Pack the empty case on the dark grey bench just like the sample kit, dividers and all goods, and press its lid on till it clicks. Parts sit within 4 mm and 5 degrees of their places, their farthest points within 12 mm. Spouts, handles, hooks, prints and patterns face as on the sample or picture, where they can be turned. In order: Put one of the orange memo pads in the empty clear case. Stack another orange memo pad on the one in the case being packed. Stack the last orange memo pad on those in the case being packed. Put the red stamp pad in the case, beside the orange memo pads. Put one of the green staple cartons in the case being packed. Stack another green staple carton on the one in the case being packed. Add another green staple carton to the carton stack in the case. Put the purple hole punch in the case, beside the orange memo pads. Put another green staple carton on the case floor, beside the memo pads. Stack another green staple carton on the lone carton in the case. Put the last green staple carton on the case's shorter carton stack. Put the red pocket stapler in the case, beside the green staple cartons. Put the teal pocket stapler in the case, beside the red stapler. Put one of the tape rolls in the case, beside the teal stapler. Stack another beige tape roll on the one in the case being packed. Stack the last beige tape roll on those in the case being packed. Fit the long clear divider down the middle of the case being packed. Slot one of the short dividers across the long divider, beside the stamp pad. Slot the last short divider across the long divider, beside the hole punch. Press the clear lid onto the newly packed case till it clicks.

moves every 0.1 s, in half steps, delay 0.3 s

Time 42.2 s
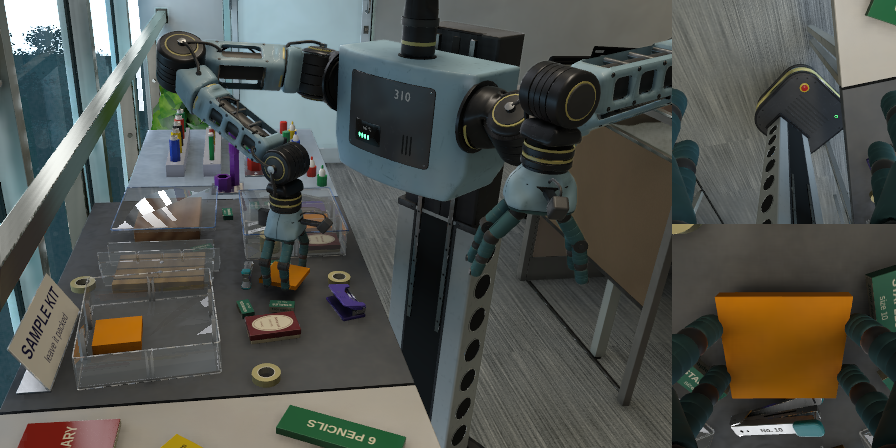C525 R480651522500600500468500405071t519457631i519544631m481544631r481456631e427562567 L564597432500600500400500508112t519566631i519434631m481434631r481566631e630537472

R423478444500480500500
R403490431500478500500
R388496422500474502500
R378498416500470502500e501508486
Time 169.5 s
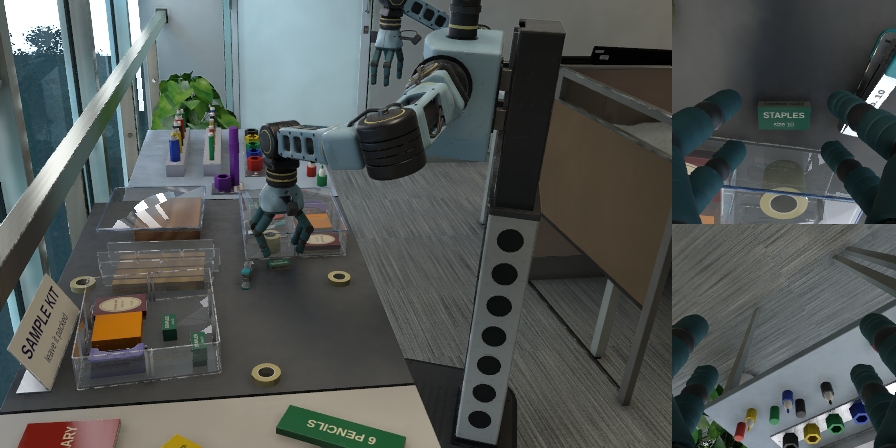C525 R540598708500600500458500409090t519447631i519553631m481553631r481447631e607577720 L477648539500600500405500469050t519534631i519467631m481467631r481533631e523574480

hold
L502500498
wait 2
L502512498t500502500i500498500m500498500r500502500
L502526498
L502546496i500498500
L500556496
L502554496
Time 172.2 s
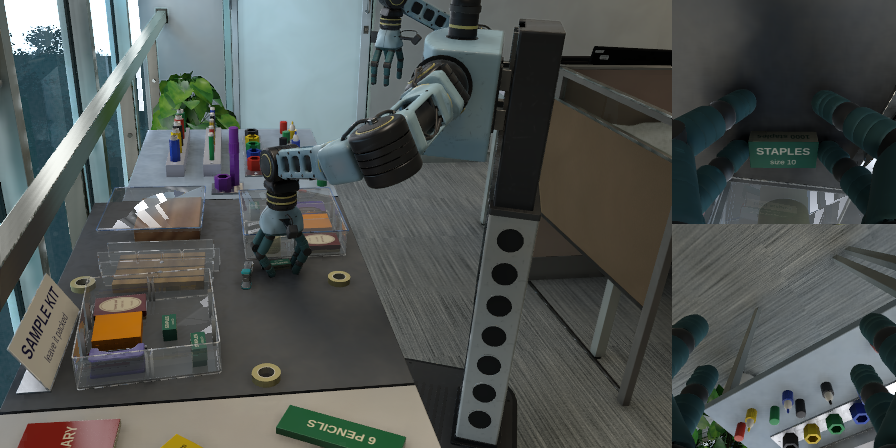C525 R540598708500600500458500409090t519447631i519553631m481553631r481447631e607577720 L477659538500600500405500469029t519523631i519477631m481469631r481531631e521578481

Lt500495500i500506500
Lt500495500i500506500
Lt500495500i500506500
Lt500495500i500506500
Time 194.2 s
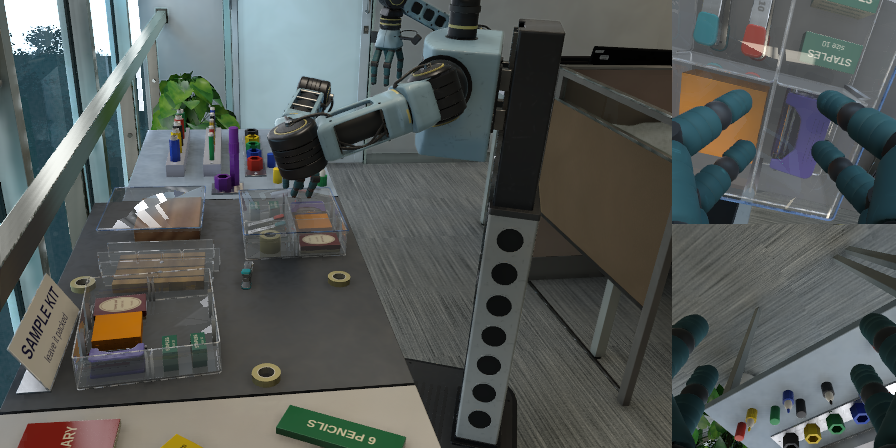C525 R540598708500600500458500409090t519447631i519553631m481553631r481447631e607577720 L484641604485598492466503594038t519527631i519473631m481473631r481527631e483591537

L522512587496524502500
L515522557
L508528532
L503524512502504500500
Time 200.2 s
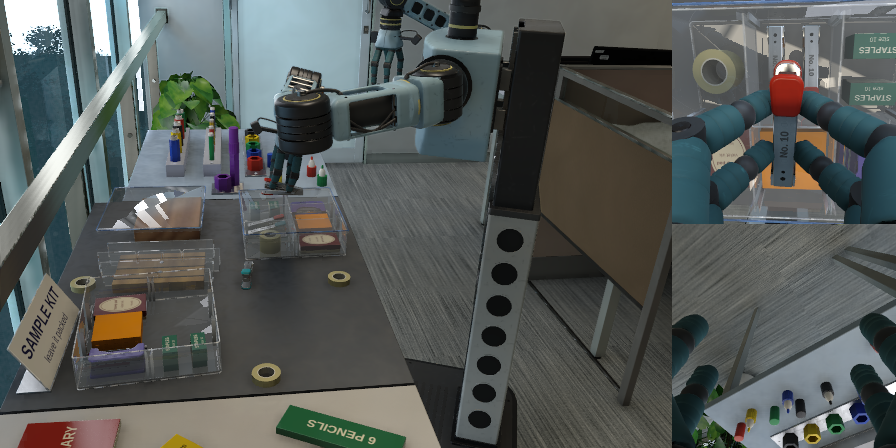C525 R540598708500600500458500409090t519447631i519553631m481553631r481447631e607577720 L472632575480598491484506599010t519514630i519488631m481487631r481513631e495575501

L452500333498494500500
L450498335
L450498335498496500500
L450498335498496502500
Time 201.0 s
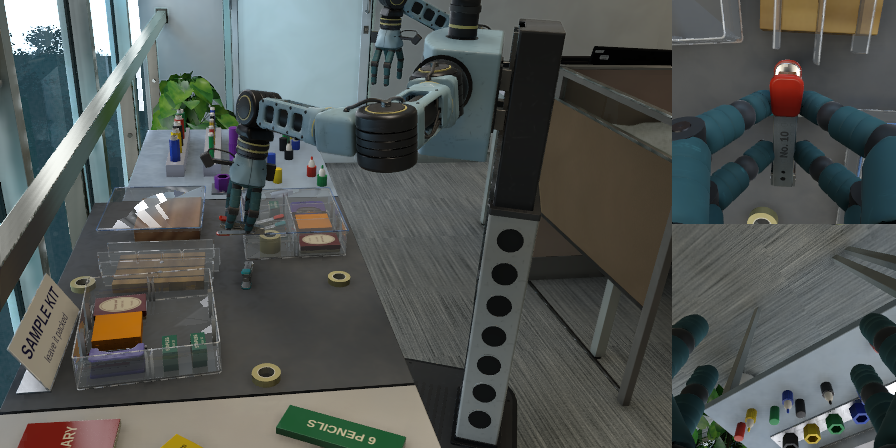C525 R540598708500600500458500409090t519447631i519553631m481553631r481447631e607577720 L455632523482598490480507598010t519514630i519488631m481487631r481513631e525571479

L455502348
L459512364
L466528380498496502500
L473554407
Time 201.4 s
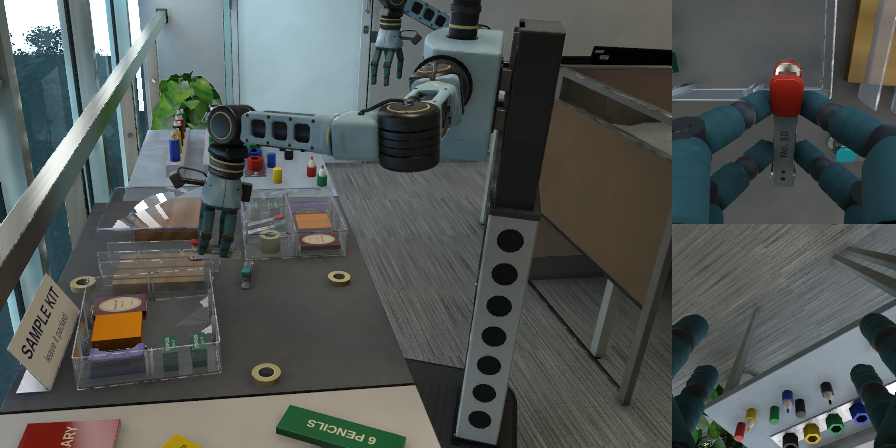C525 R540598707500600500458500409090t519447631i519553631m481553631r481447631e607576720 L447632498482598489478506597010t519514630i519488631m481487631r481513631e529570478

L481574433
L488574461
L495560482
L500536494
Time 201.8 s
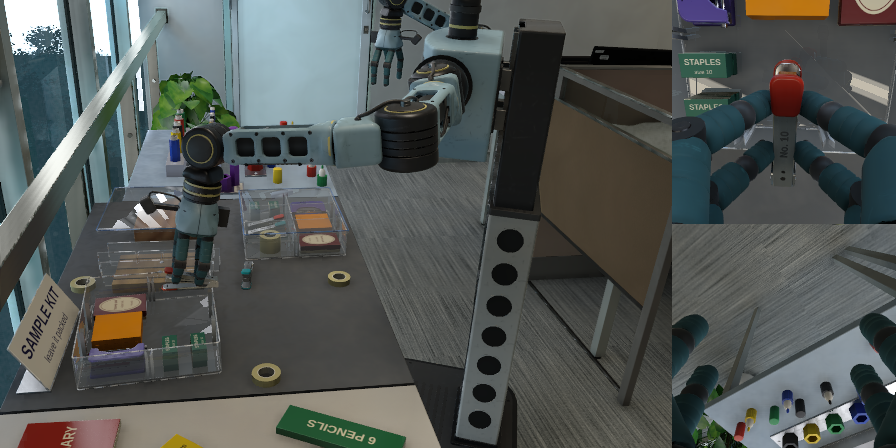C525 R540598707500600500458500409090t519447631i519553631m481553631r481447631e607576720 L442637480482598489476506597010t519514630i519488631m481487631r481513631e527571479

hold
L502506502500500500500
hold
hold
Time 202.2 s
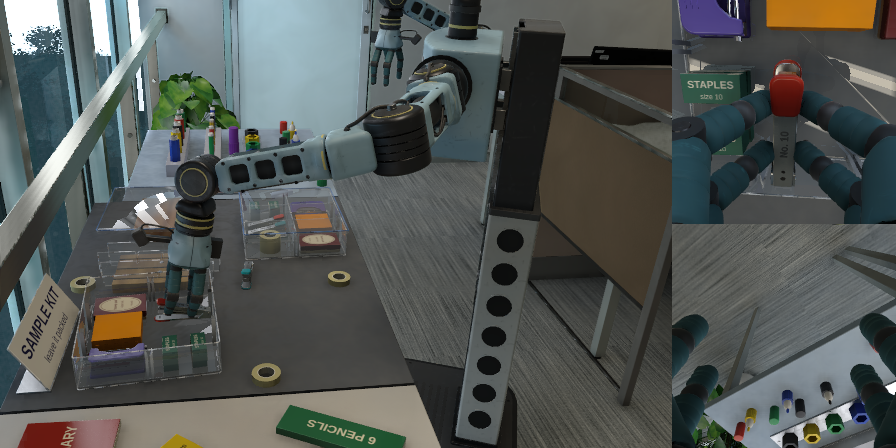C525 R539598707500600500458500409090t519447631i519553631m481553631r481447631e607577720 L440646476481598488475507597010t519514630i519488631m481487631r481513631e525572479

hold
hold
hold
L502496502
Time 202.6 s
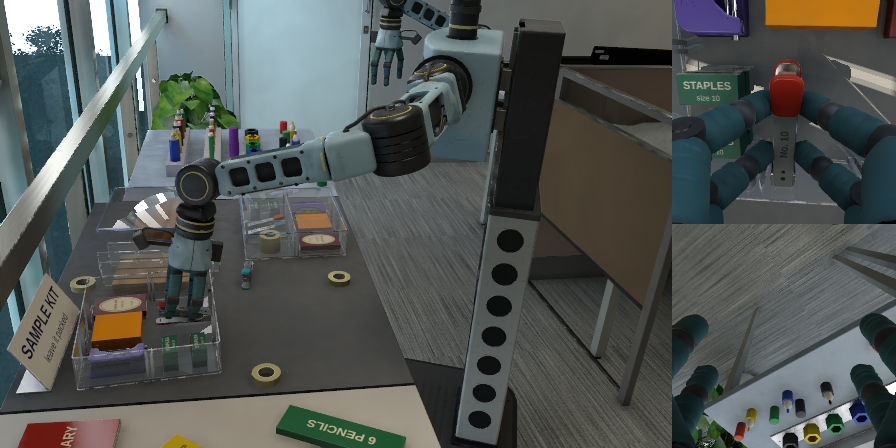C525 R540598707500600500458500409090t519447631i519553631m481553631r481447631e607576720 L440647476482598488475507597010t519514630i519488631m481487631r481513631e524573480

L502496504
hold
Li500514494r500484492
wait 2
L500510500500498500500
L500522500500496500500
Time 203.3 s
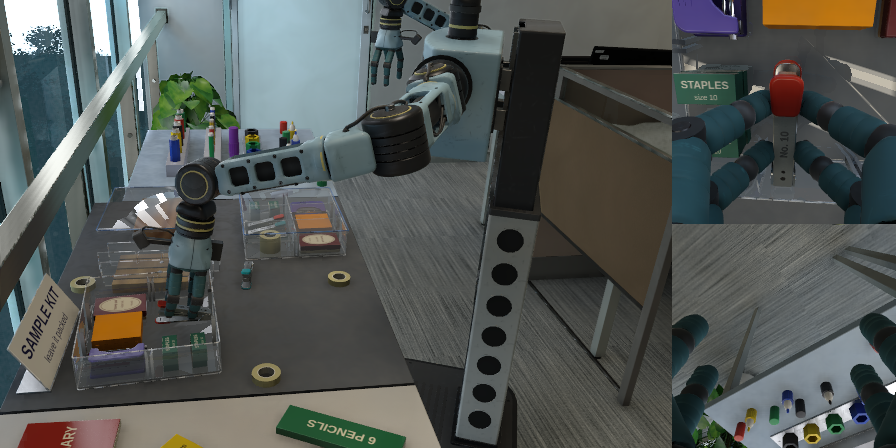C525 R540598707500600500458500409090t519447631i519553631m481553631r481447631e607576720 L440647476482598488475507597010t519514630i519488631m481487631r481513631e524573480

L500538500500494500500
L500546500500494500500
L500542500
L502532500
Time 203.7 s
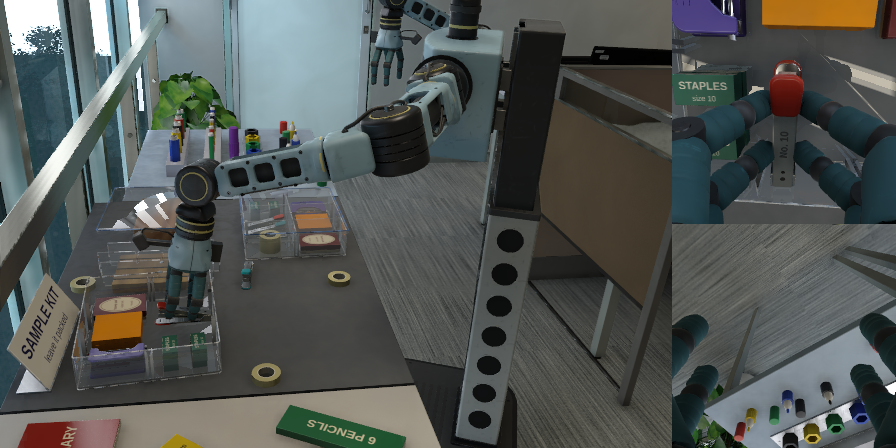C525 R540598707500600500458500409090t519447631i519553631m481553631r481447631e607576720 L440649476482598488474507596010t519514630i519488631m481487631r481513630e523573480

hold
hold
hold
hold
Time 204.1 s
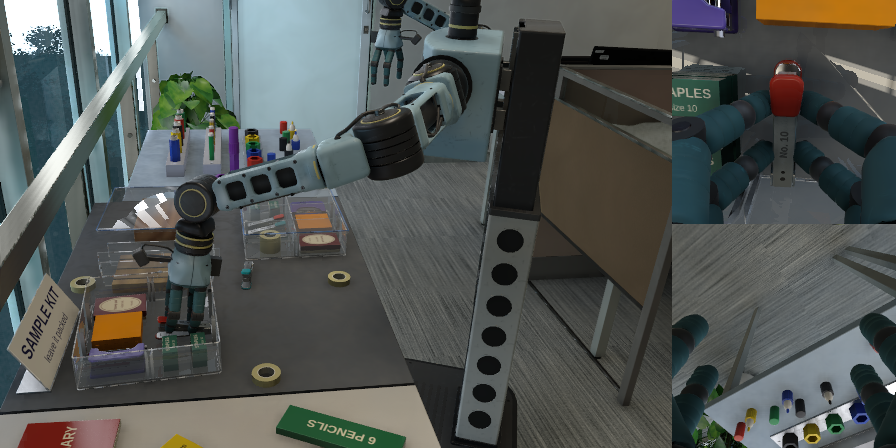C525 R539598707500600500458500409090t519447631i519553631m481553631r481447631e607577720 L440655476482598488472507596010t519514630i519488631m481487631r481513630e522575481

L502500500t500494498i500511496m500512495r500488495
Lt500498500i500504499m500504499r500496499
Lt500501500i500499500m500499500r500501500
Lt500502500i500498500m500498500r500502500
hold
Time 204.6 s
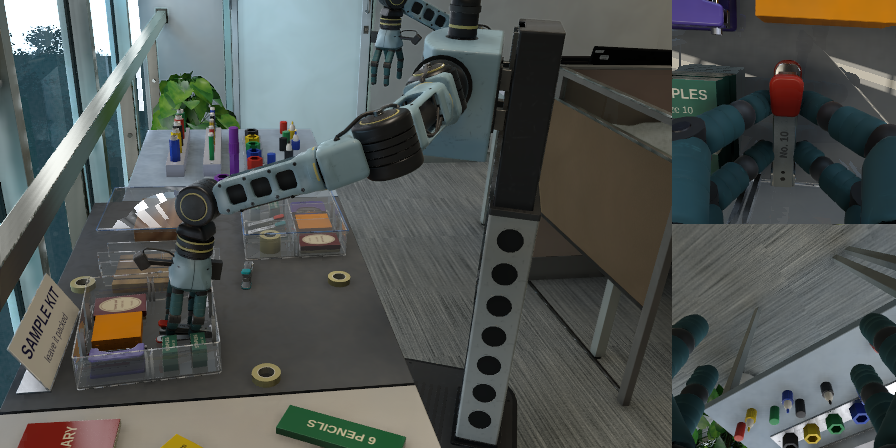C525 R540598707500600500458500409090t519447631i519553631m481553631r481447631e607577720 L440656476482598488472507596011t519514630i519488631m481487631r481513631e522575481

hold
hold
hold
L502484502
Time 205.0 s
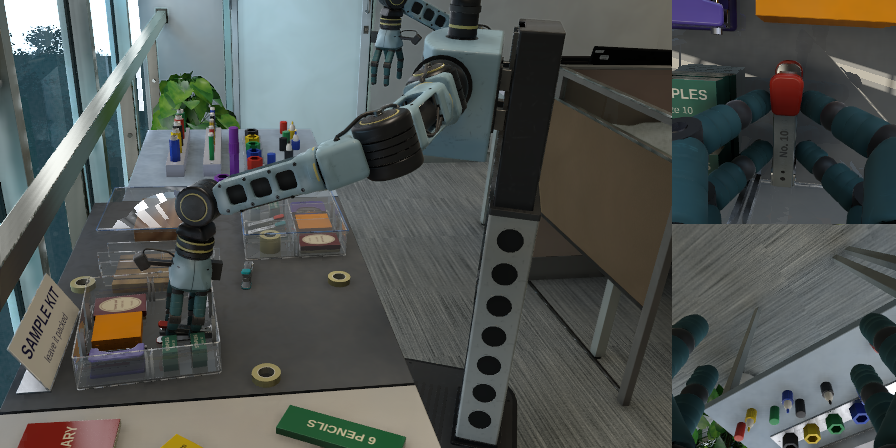C525 R540598707500600500458500409090t519447631i519553631m481553631r481447631e607577720 L440656476482598488472507596015t519516630i519485631m481485631r481515631e522575481

L502470502
L502444500
L502428500
L504424506500496500500
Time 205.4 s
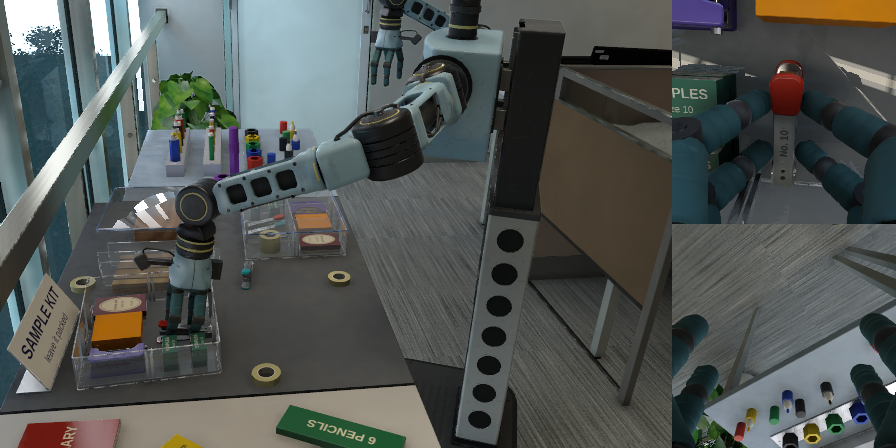C525 R539598707500600500458500409090t519447631i519553631m481553631r481447631e607576720 L440654476482598488472507596015t519517630i519485631m481485631r481515631e522574481

L507436514500490500500
L513456531502480500500i500501499
L518476547504468498500
L527488571504452496500
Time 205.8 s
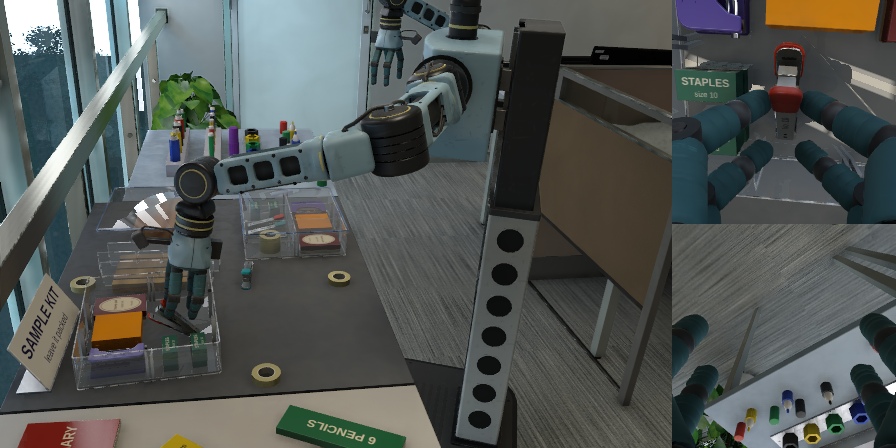C525 R540598707500600500458500409090t519447631i519553631m481553631r481447631e607576720 L441644477482598488471507595016t519517630i519485631m481485631r481515631e525572479

L533494594504436496500t500499499
L539498610504426496500
L542498618504420496500
L544500622502416496500
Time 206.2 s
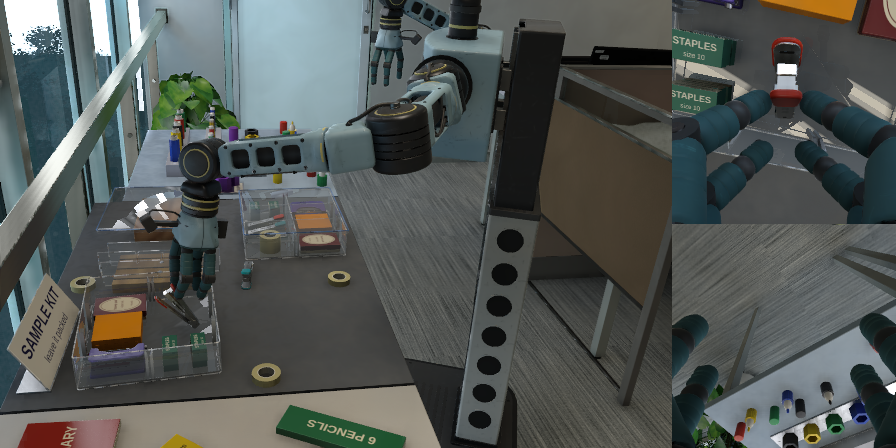C525 R540598707500600500458500409090t519447631i519553631m481553631r481447631e607576720 L444641487486598486450506587016t519517630i519485631m481485631r481515631e525572479

L546500624502416496500
L546500624498416498500t500500501i500498500m500498500r500501500
L546500622498416498500t500501501r500502500
L542500616496420498500t500501501m500498500
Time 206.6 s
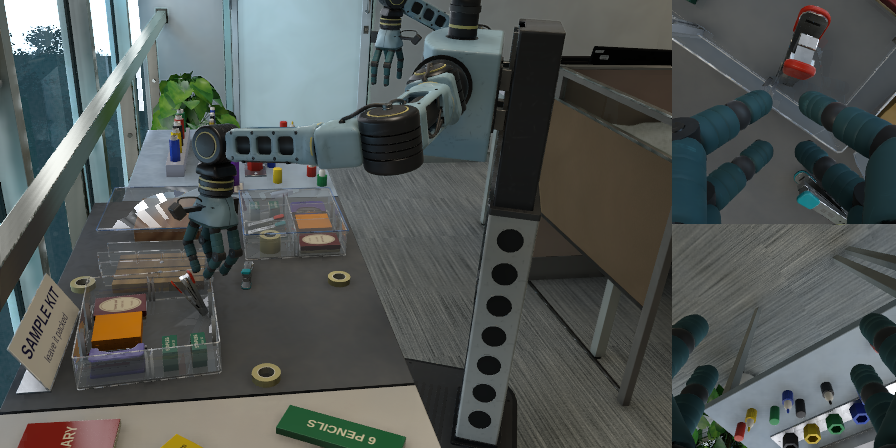C525 R540598708500600500458500409090t519447631i519553631m481553631r481447631e607576720 L451641505495598483418505557014t519516630i519485630m481485631r481515631e521573481

L539502606496426500500e446514531
L532508588494440500500i500499500m500499500
L525514567494454500500
L518524543496470500500
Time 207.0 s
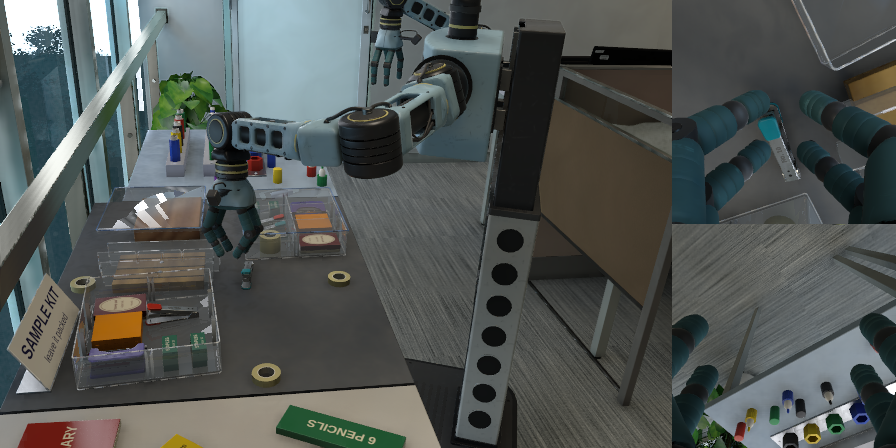C525 R540598708500600500458500409090t519447631i519553631m481553631r481447631e607577720 L457641524503598481402506517017t519517631i519483631m481483631r481517631e513576485

L511530525500482500500
L506526510t500501500
hold
hold
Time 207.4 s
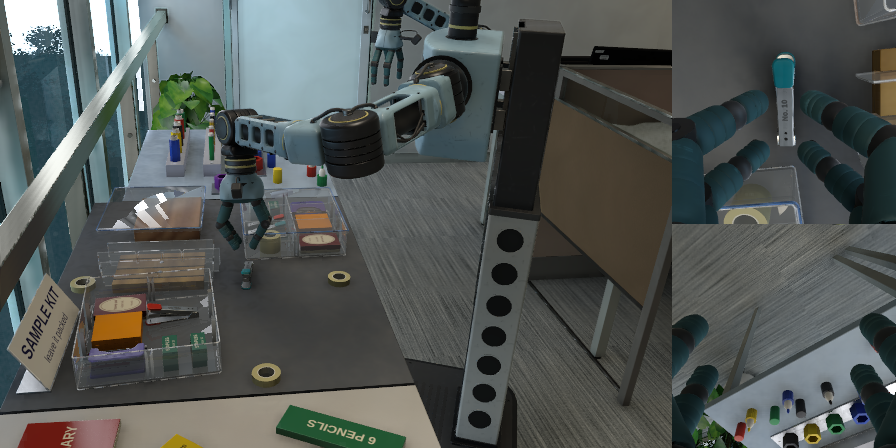C525 R540598708500600500458500409090t519447631i519553631m481553631r481447631e607577720 L461644533507597479400506496018t519517631i519483631m481483631r481517631e508578489

L502500500500500500500
hold
hold
L500488498t500503500i500496500m500497500r500504500
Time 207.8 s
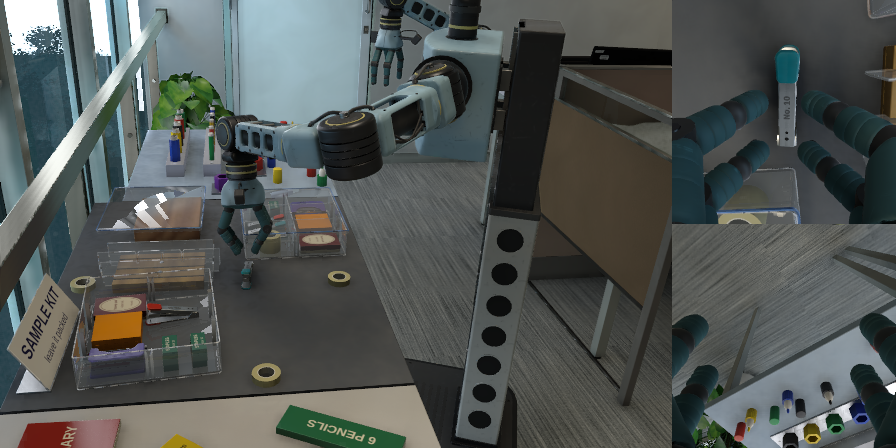C525 R540598708500600500458500409090t519447631i519553631m481553631r481447631e607577720 L461646533508598480400507494019t519518631i519483631m481483631r481517631e508578489

L500476494500504500500
L495470486502512500500
L487470473502522500500
L476478457504536498500
L467486442504550498500
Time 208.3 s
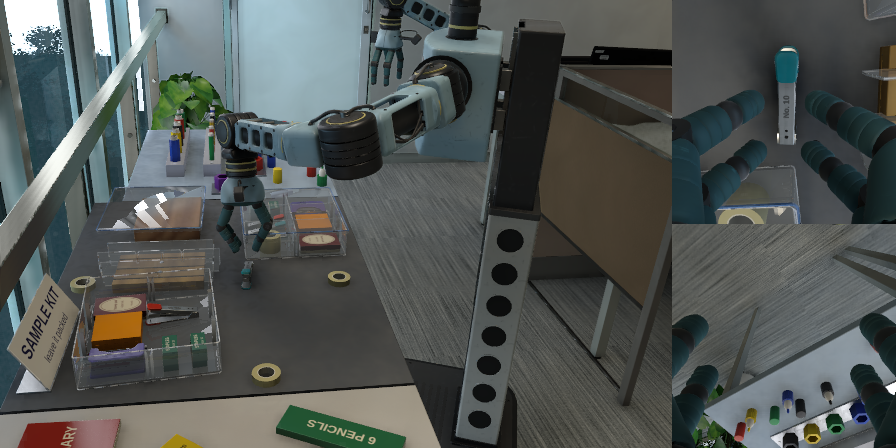C525 R540598708500600500458500409090t519447631i519553631m481553631r481447631e607577720 L460643532507598480400507496025t519521631i519480631m481480631r481520631e508578489

L456494426504566500500
L448498413502576500500
L445500405502584500500
L443498401500586502500
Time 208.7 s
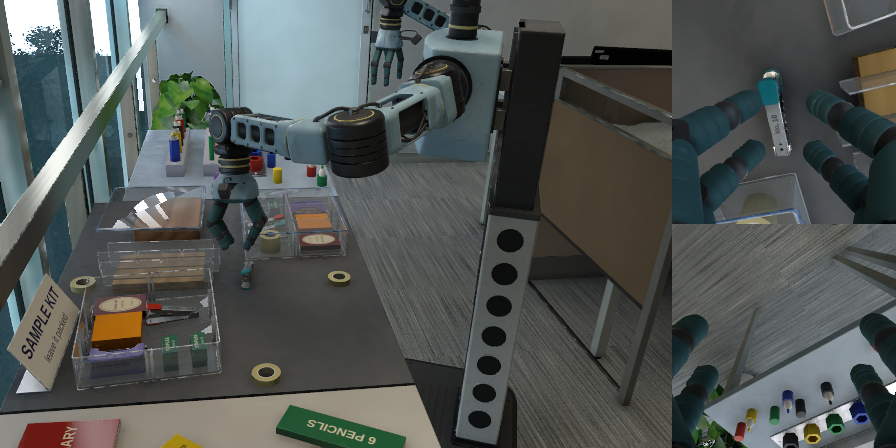C525 R540598708500600500458500409090t519447631i519553631m481553631r481447631e607577720 L455641525503598481402507520026t519521631i519479631m481480631r481521631e511576486

L443498399498588502500
L443498401496588502500
L446498407494582502500
L452500416494574504500
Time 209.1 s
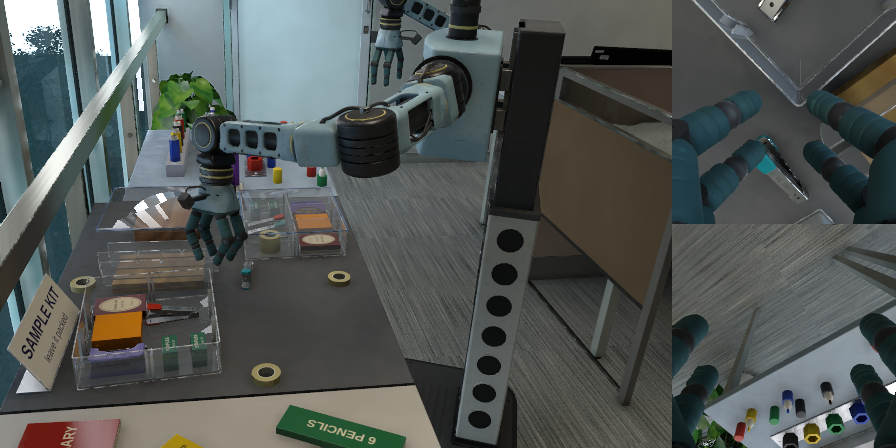C525 R540598708500600500458500409090t519447631i519553631m481553631r481447631e607577720 L446641510495598482421507561026t519521631i519479631m481480631r481521631e515575484

L461504430494562504500
L471512446494548504500
L480520465496532502500
L489526479498518502500
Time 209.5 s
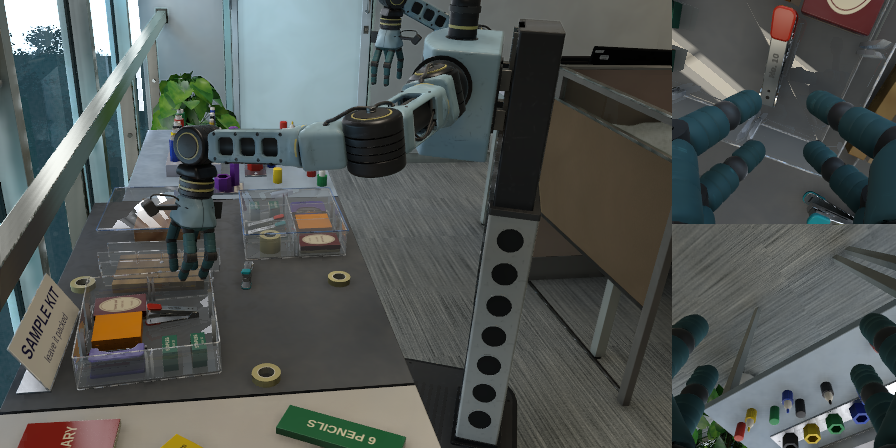C525 R540598707500600500458500409090t519447631i519553631m481553631r481447631e607577720 L438641496487598483453509588026t519521631i519479631m481480631r481521631e517575483

L496522490
hold
hold
hold
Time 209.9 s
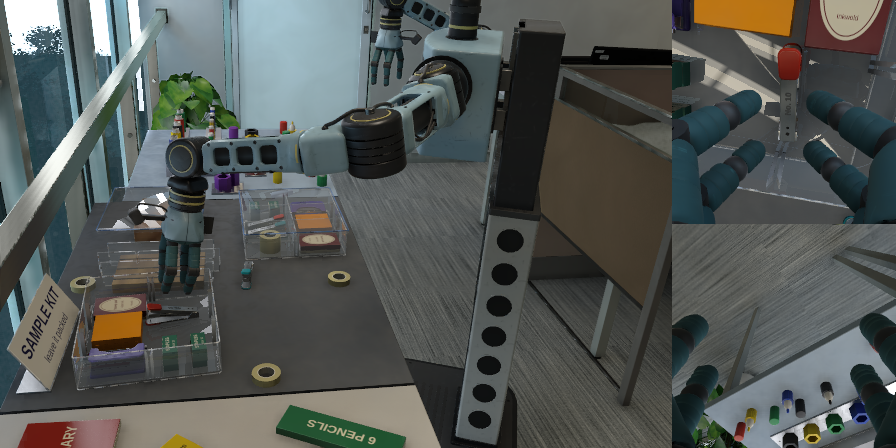C525 R539598707500600500458500409090t519447631i519553631m481553631r481447631e607577720 L435645492484597484466510593026t519521631i519479631m481480631r481521631e517575483

hold
L500510502
L500524502
L500544502
L502556500
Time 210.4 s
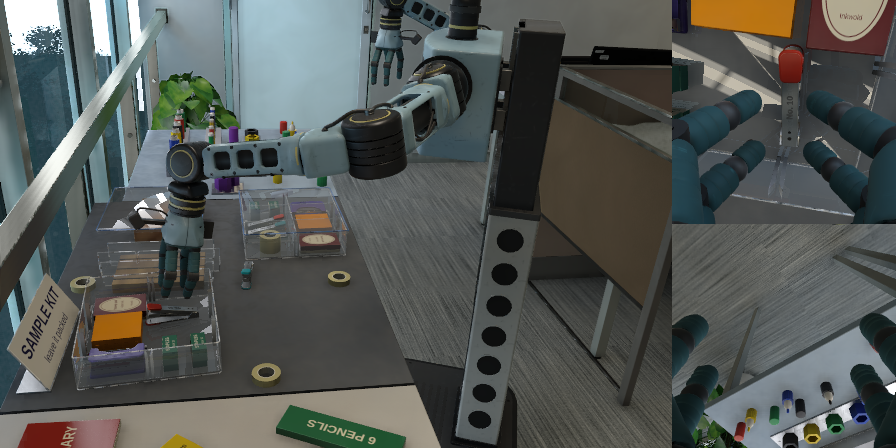C525 R540598707500600500458500409090t519447631i519553631m481553631r481447631e607577720 L435645491484597484466510593026t519521631i519479631m481480631r481521631e517575483

L502554500
L502542500
L502524500
hold
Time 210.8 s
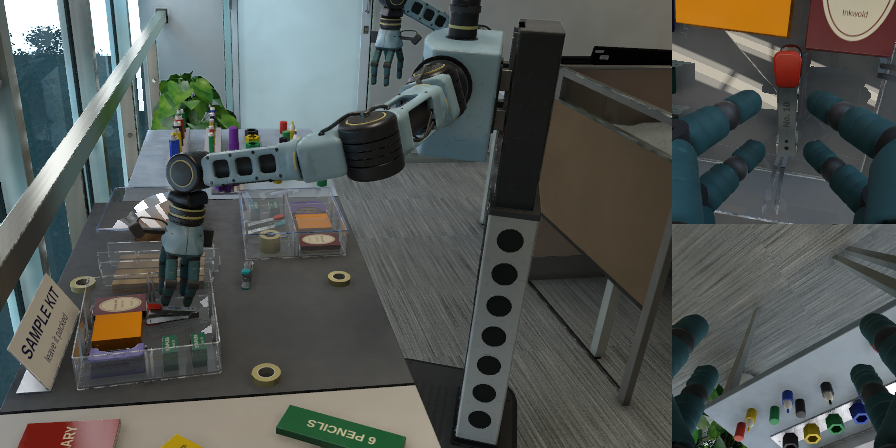C525 R540598707500600500458500409090t519447631i519553631m481553631r481447631e607577720 L435652492484597484466510593026t519521631i519479631m481480631r481521631e515577484

hold
L502500500
L502500500
hold
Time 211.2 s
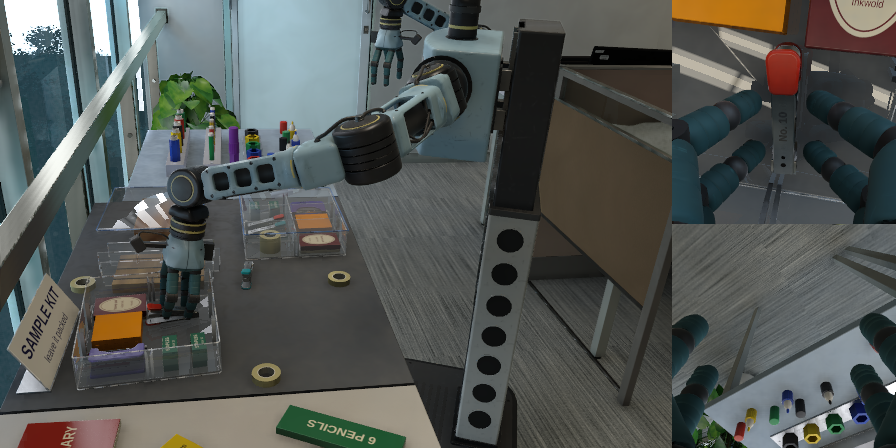C525 R540598707500600500458500409090t519447631i519553631m481553631r481447631e607577720 L435656492484597484466510593026t519521631i519479631m481480631r481521631e514578485

Lt500496500i500504500m500505500r500496500
hold
Lt500496500r500496500
Lt500496500i500504500m500505500r500496500
Lt500496500i500504500m500505500r500496500
Lt500496500m500505500r500496500
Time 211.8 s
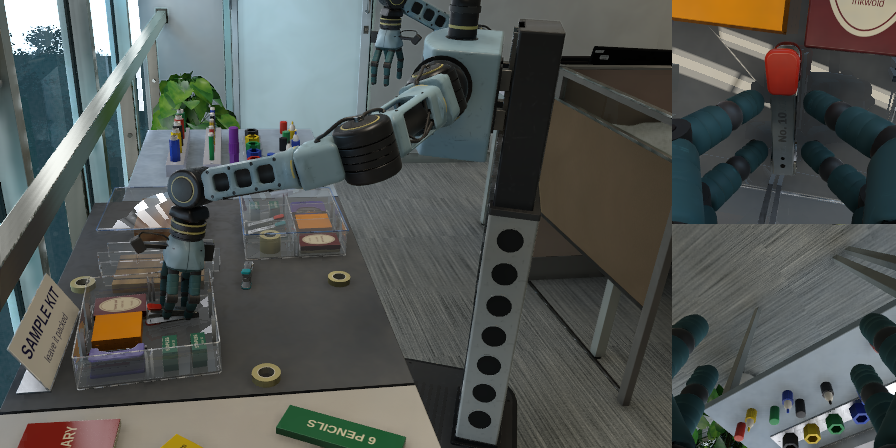C525 R540598707500600500458500409090t519447631i519553631m481553631r481447631e607577720 L435656492484597484466510593020t519518631i519482631m481483631r481518631e514578485

Lt500496500i500504500m500501500r500496500
Lt500499500i500500501m500502499r500499500
Lt500497499i500507498m500508497r500493498
Lt500493497i500513495m500515494r500488495
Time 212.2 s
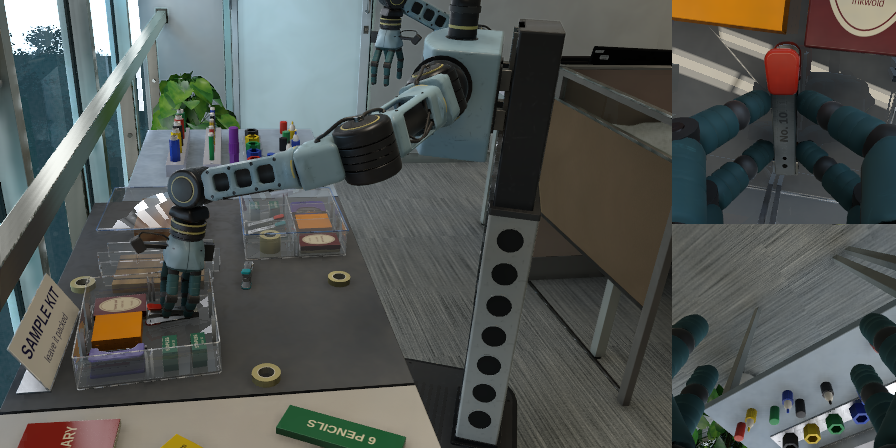C525 R540598707500600500458500409090t519447631i519553631m481553631r481447631e607577720 L435656492484597484466510593013t519514631i519485631m481487631r481515631e514578485

L502498500t500490495i500517492m500518492r500484492
L502488498i500515494m500516493r500484493
L506478494t500491496i500514494
L513470481500504500500
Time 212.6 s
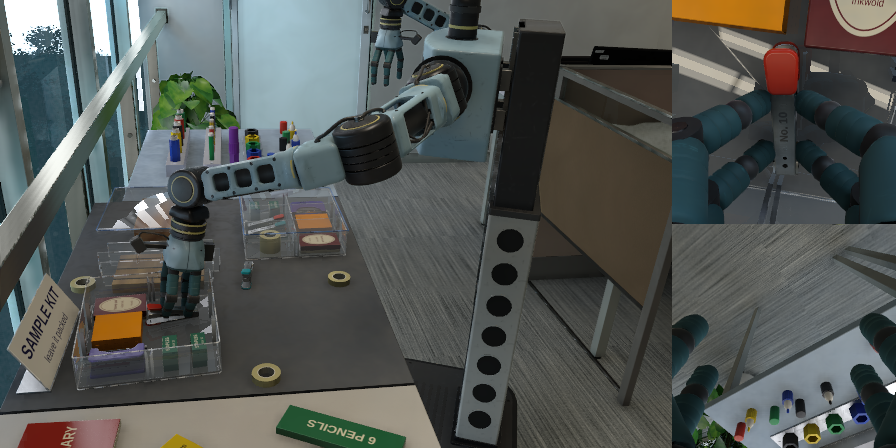C525 R540598707500600500458500409090t519447631i519553631m481553631r481447631e607577720 L435656492484597484466510593010t519513631i519487631m481488631r481514631e514578485

L524466465500508500500
L535462444500512500500
L543462430500514500500
L541466432500514500500
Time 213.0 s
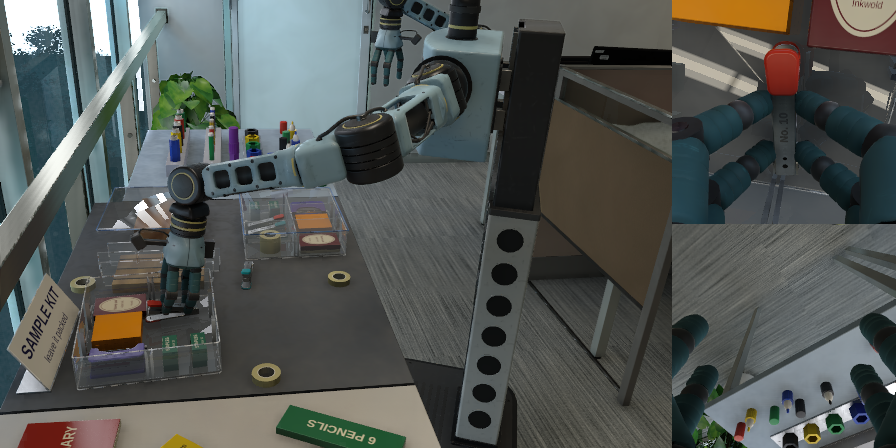C525 R539598708500600500458500409090t519447631i519553631m481553631r481447631e607577720 L435653490484597484467510594009t519512630i519487631m481488631r481514631e517577483

L533474446500510500500
L520484469
L511492485
hold
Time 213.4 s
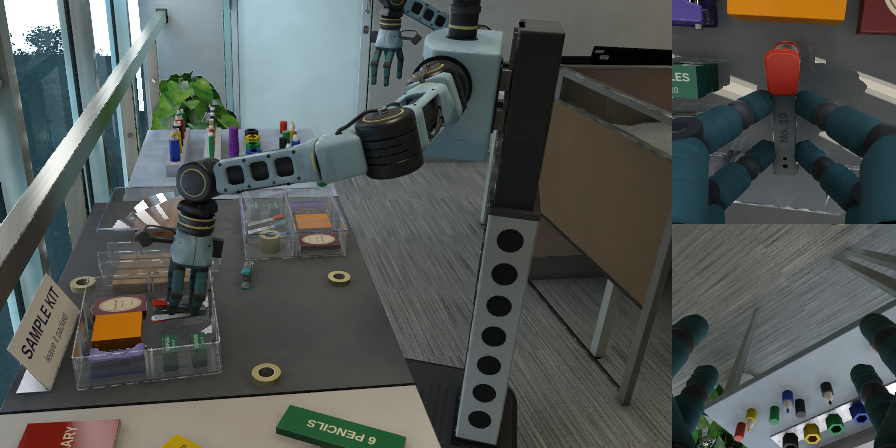C525 R540598707500600500458500409090t519447631i519553631m481553631r481447631e607577720 L441648480482597485473510596009t519512630i519487631m481488631r481514631e525573479

hold
hold
hold
L502508500500502500500
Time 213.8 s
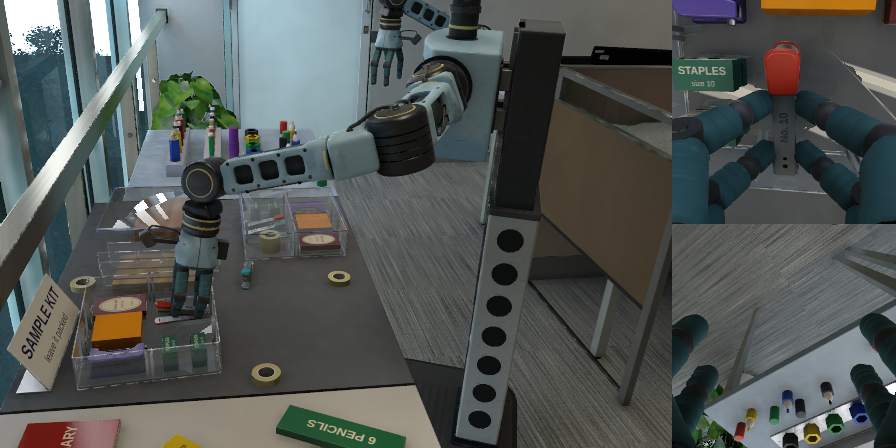C525 R539598707501600500458500409090t519447631i519553631m481553631r481447631e607577721 L443647477482597486475510596009t519512630i519487631m481488631r481514631e526572479

L502520500500504500500
L502538500
L504548500500504500500
L504544500
L504534500
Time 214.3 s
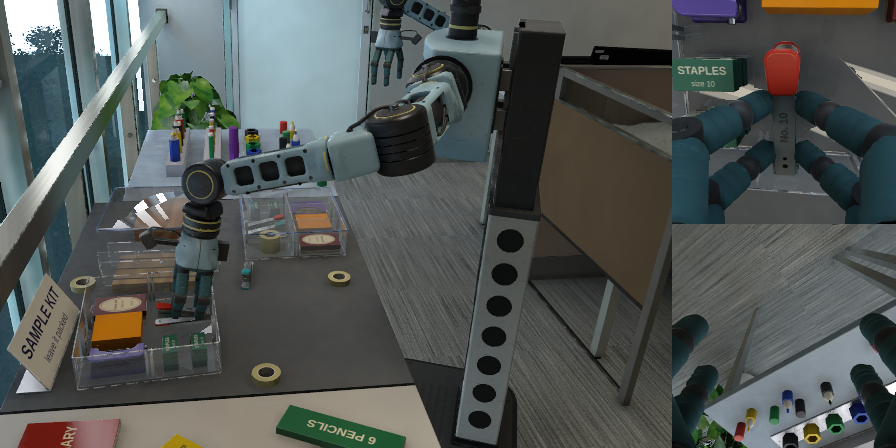C525 R540598707500600500458500409090t519447631i519553631m481553631r481447631e607577721 L443649477482597486476510597009t519512630i519487631m481488631r481514631e525573479

hold
L502508500
hold
hold
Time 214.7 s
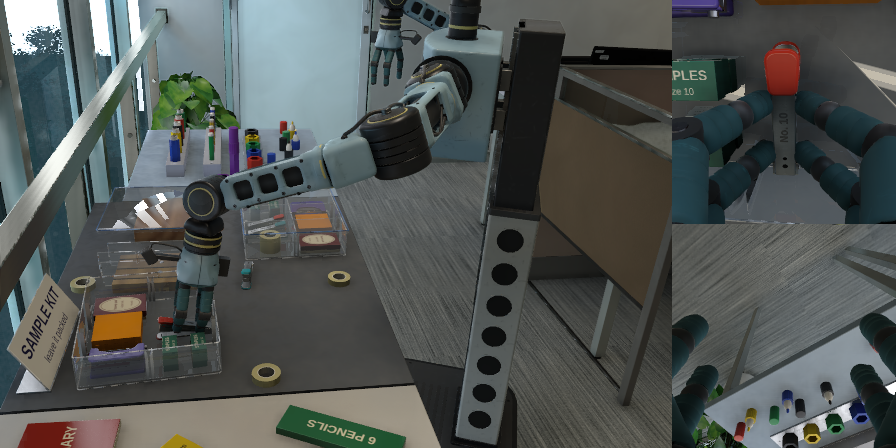C525 R539598707500600500458500409090t519447631i519553631m481553631r481447631e607577720 L443656477482597486477510597009t519512630i519487631m481488631r481514631e524574480

hold
Lt500494498i500511495m500512495r500488495
Lt500498500i500504499m500504499r500496499
Lt500501500i500499500m500499500r500501500
Lt500503500i500497500m500497500r500503500
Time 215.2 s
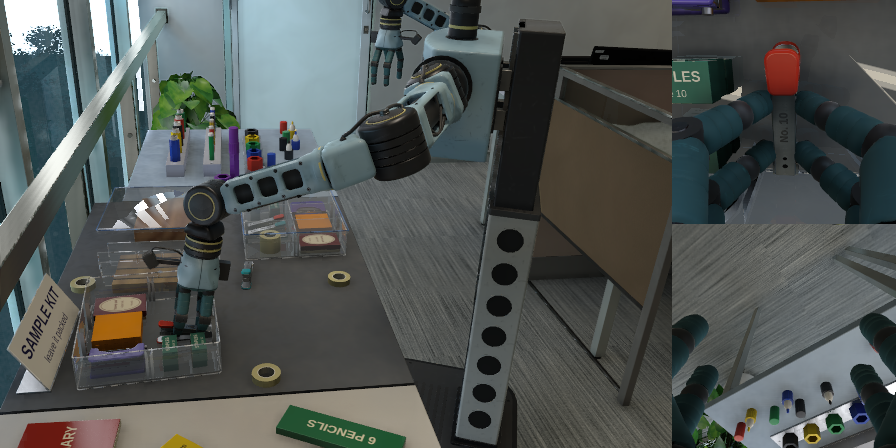C525 R540598707500600500458500409090t519447631i519553631m481553631r481447631e607577720 L443656477482597486477510597009t519512630i519487631m481488631r481514631e524574480

Li500497500m500497500
hold
Lm500498500
Lt500501500i500499500m500497500
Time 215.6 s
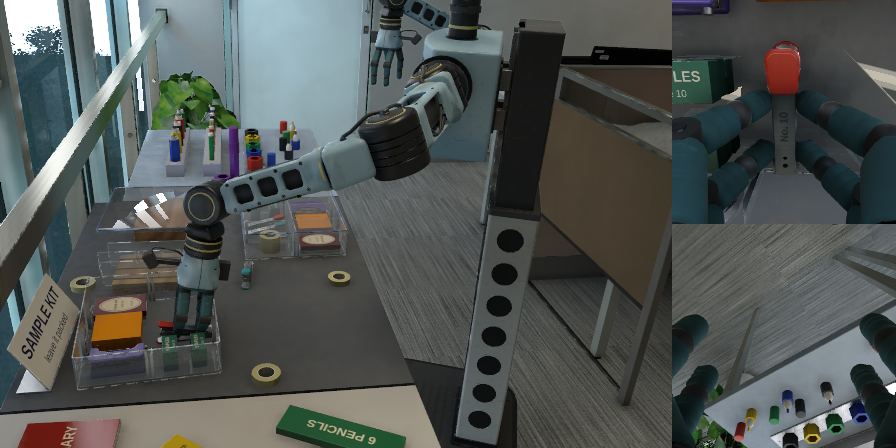C525 R540598707500600500458500409090t519447631i519553631m481553631r481447631e607577720 L443656477482597486477510597014t519515631i519485631m481486631r481516631e524574480

Lr500501500
Lt500502500i500499500
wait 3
L502486500
L502470500
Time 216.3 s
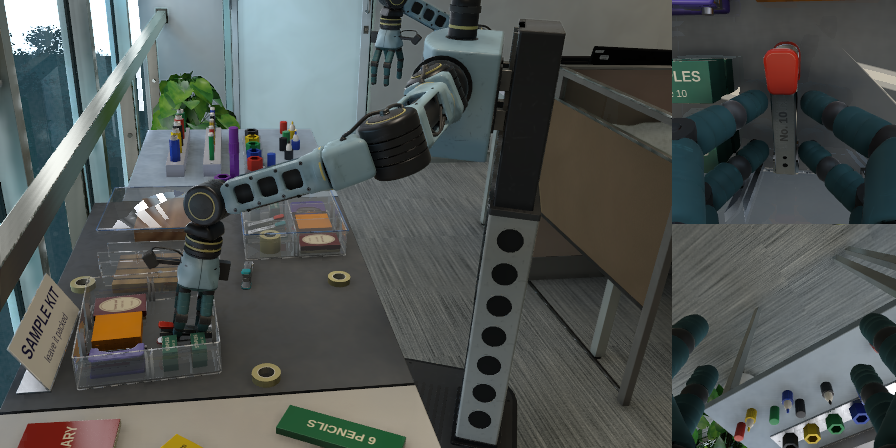C525 R540598707500600500458500409090t519447631i519553631m481553631r481447631e607577720 L443656477482597486477510597020t519518631i519482631m481482631r481518631e524574480

L502444500
L502424502
L504422506500496500500
L505432512500492500500
L511454529502480500500
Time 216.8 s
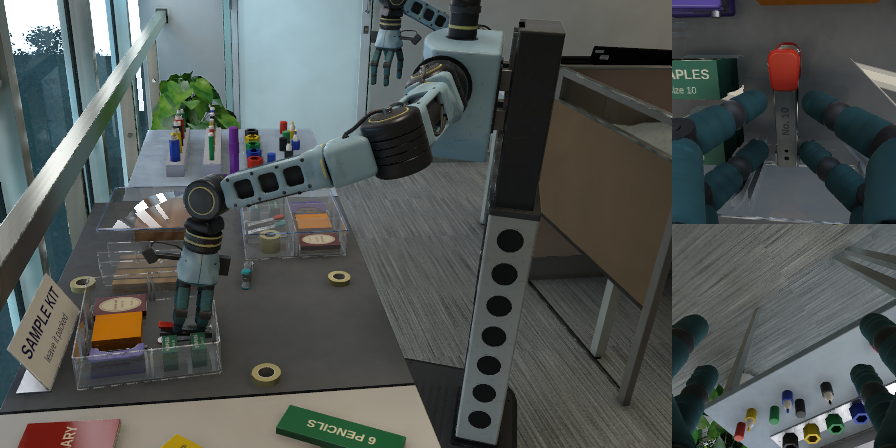C525 R539598707500600500458500409090t519447631i519553631m481553631r481447631e607577720 L443651477482597486477510597020t519518631i519482631m481482631r481518631e526572479

L516474545504468498500
L523490569506450496500
L528496591506434496500
L535498608506422496500
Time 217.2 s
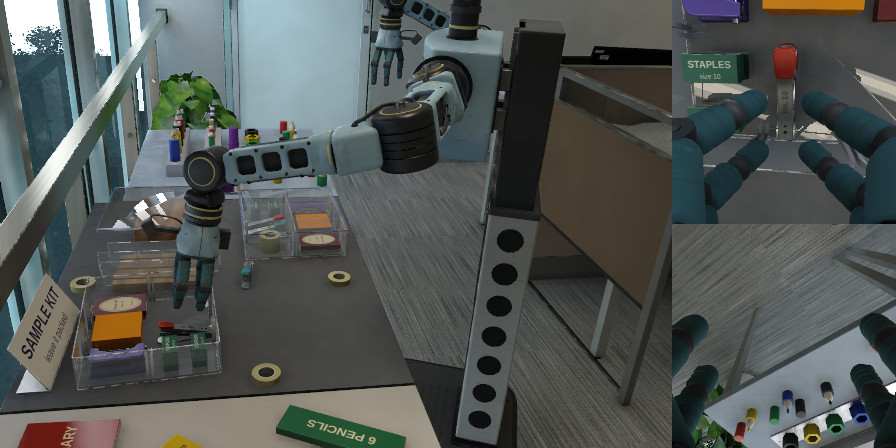C525 R540598707500600500458500409090t519447631i519553631m481553631r481447631e607577721 L444641480483597485472509595020t519518631i519482631m481482631r481518631e528571478

L536498616504416496500
L538498620504412496500
L538500622502412496500
L540500622498410496500e445516523
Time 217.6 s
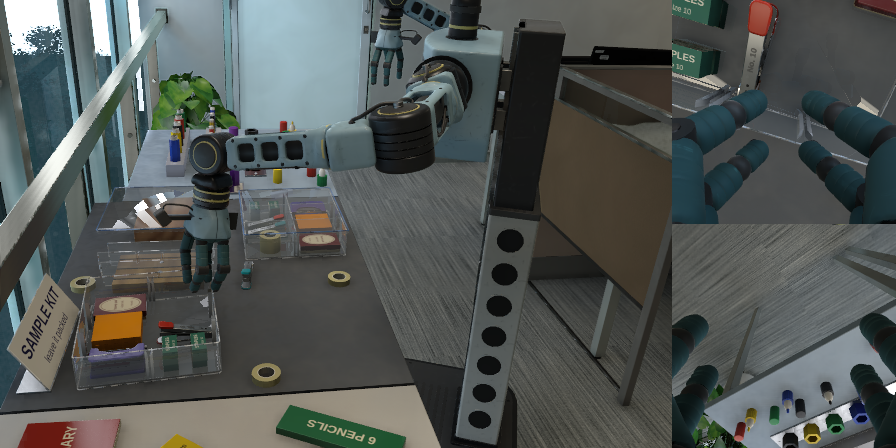C525 R539598707500600500458500409090t519447631i519553631m481553631r481447631e607577721 L448641494490598484441507580020t519518631i519482631m481482631r481518631e525572479

L538500622496412498500e440512529
L536498614494416498500e440512533
L533500604494424498500
L530506586494436498500
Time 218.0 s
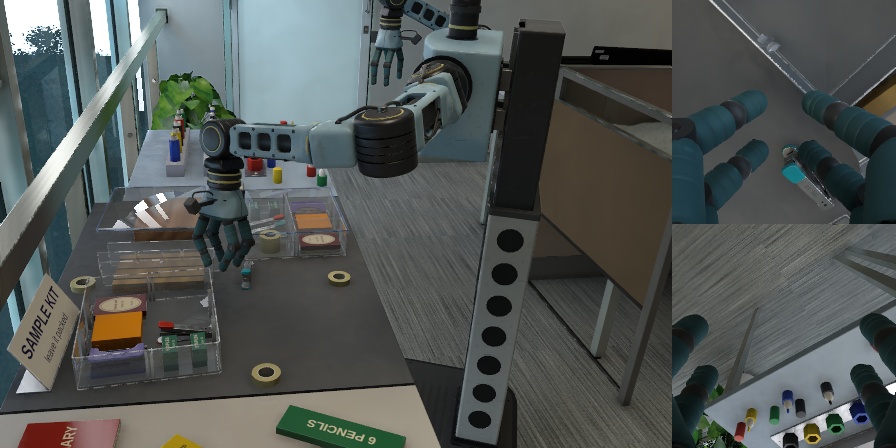C525 R540598707500600500458500409090t519447631i519553631m481553631r481447631e607577720 L454641513500598482411508544020t519518631i519482631m481482631r481518631e517575483

L523516567496450500500
L516526543496466500500
L509532524
L506526510
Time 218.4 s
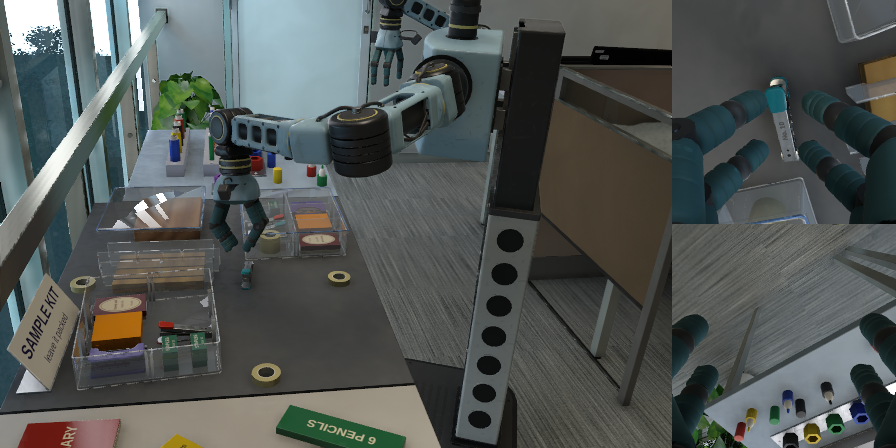C525 R540598708500600500458500409090t519447631i519553631m481553631r481447631e607576720 L460641529508598480401509505020t519518631i519482631m481482631r481518631e509577488

hold
hold
hold
hold
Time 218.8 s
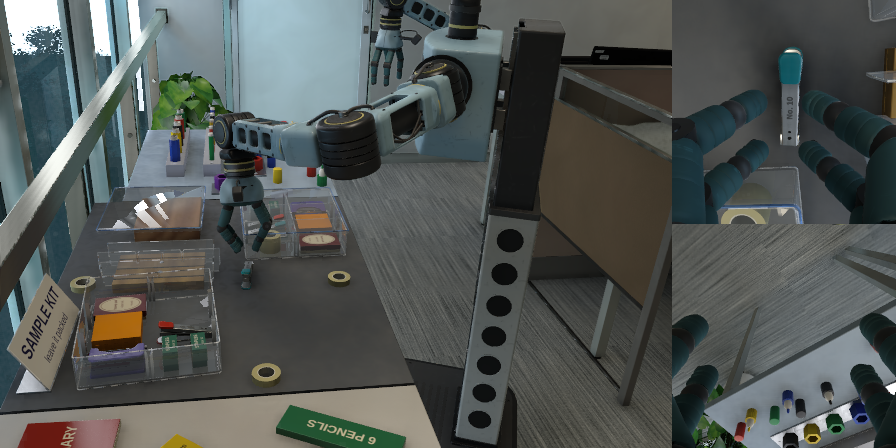C525 R540598708500600500458500409090t519447631i519553631m481553631r481447631e607577720 L461645533511597479401510494020t519518631i519482631m481482631r481518631e507579490

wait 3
L502500498
hold
hold
L500512498t500503500i500497500m500497500r500503500
L500526498
L500546498
L502558500
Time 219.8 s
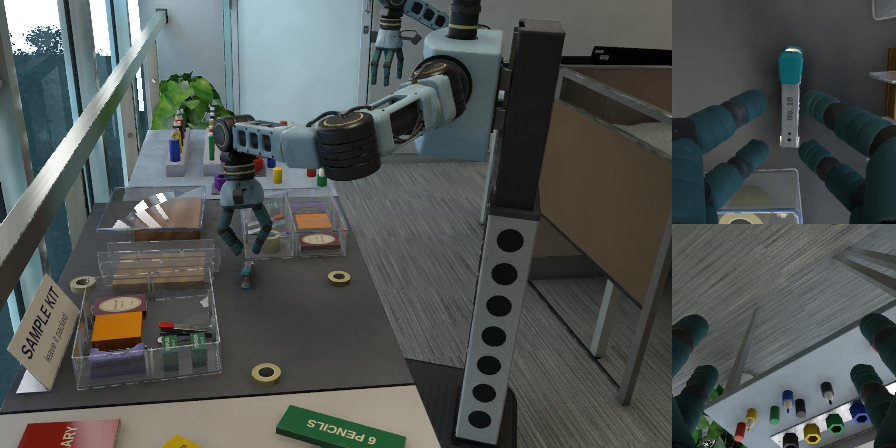C525 R540598708500600500458500409090t519447631i519553631m481553631r481447631e607576720 L461646533510597480401509494020t519518631i519482631m481482631r481518631e507579490

L502554500
L502542498
L502524500
hold
